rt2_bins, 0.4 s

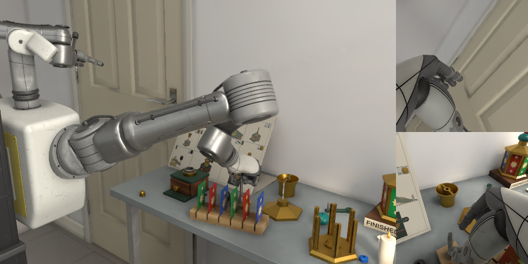R 564 -332 100, 36 35 -87, 69 -72 -1, 19, tips 15 26 134, 17 76 135, 7 47 80, -11 43 71. L 576 419 405, 94 -4 -33, -5 -100 -2, 104, tips 9 10 133, 25 -112 135, 7 -113 135, -11 -113 131. Base. Camera -516 -1054 690, 73 61 -31, 64 -77 0

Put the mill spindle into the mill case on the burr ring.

0 135 136 115 127 127 128 237 128 132 126 129 123 127 128 128 126 128 128 126 128 128 128 128 128 128 0 128 128 128 128 128 128 128 128 128 128 128 128 128 128 128
